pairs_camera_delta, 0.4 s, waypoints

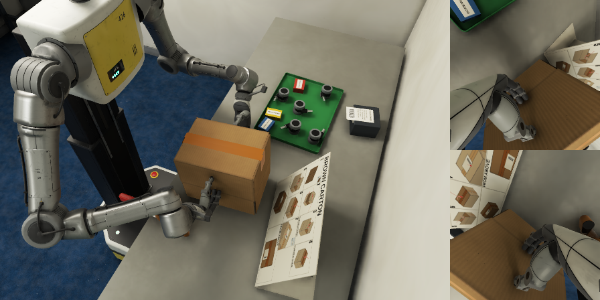R -37 127 1191, 35 -75 56, 18 64 75, 58, tips 13 14 134, 25 89 135, 6 88 135, -11 89 132. L 46 -52 1325, -35 75 -55, -18 -64 -75, 59, tips 13 -14 134, 25 -89 136, 6 -89 135, -11 -89 131. Base. Camera 1992, -1 -60 -80

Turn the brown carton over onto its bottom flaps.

R: position x=+4 y=-24 z=-20 rotation rx=-5.7 ry=+12.7 rz=-9.3 grip=+2 thumb thumb_x=+0 thumb_y=-1 thumb_z=+0 index index_x=+0 index_y=+0 index_z=+0 middle middle_x=+0 middle_y=+2 middle_z=+1 ring ring_x=+0 ring_y=+0 ring_z=+0 | L: position x=+0 y=-12 z=-31 rotation rx=-6.3 ry=+12.7 rz=-8.5 grip=+2 thumb thumb_x=+0 thumb_y=+3 thumb_z=+1 index index_x=+0 index_y=-1 index_z=+0 middle middle_x=+0 middle_y=+0 middle_z=+0 ring ring_x=+0 ring_y=+0 ring_z=+0 | base forward=+0 left=+0 turn_left=+0.0
